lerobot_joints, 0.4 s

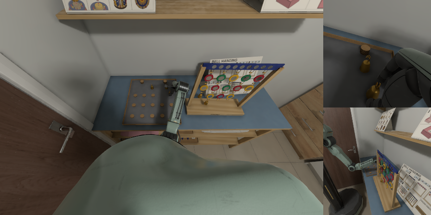R joints 36 23 90 15 -76 5, 658 -302 826, 17 24 -96, 83 -55 0, 15, tips 20 32 148, 20 80 150, 8 52 89, -13 48 80. Torso joints 583. Base. Camera 96 -23 1550, 51 -18 -84, -33 -94 0
{"j1.pos": 35.6, "j2.pos": 23.4, "j3.pos": 89.9, "j4.pos": 15.4, "j5.pos": -75.7, "j6.pos": 5.0, "grip.pos": 13, "thumb_x.pos": 19.5, "thumb_y.pos": 31.7, "thumb_z.pos": 148.5, "index_x.pos": 20.2, "index_y.pos": 79.8, "index_z.pos": 149.9, "middle_x.pos": 8.3, "middle_y.pos": 52.4, "middle_z.pos": 89.5, "ring_x.pos": -13.4, "ring_y.pos": 48.3, "ring_z.pos": 79.6, "t1.pos": 582.9, "forward.pos": 0.0, "left.pos": 0.0, "turn_left.pos": 0.0}

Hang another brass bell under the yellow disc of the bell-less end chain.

{"j1.pos": 35.6, "j2.pos": 23.4, "j3.pos": 89.9, "j4.pos": 15.3, "j5.pos": -75.7, "j6.pos": 5.0, "grip.pos": 6, "thumb_x.pos": 19.6, "thumb_y.pos": 37.0, "thumb_z.pos": 148.5, "index_x.pos": 20.9, "index_y.pos": 73.4, "index_z.pos": 150.0, "middle_x.pos": 7.4, "middle_y.pos": 52.3, "middle_z.pos": 89.1, "ring_x.pos": -13.4, "ring_y.pos": 48.5, "ring_z.pos": 78.8, "t1.pos": 582.9, "forward.pos": 0.0, "left.pos": 0.1, "turn_left.pos": 0.0}
